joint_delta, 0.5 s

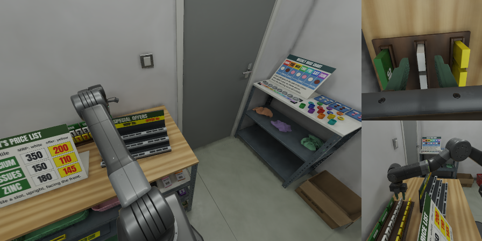R joints -13 76 26 0 78 -78, 803 111 70, 0 0 -100, -100 -3 0, 40. Torso joints 540. Base. Camera -90 -33 733, 68 -31 -66, -41 -91 0

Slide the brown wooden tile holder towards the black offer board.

R500532503500464500500 B500500500
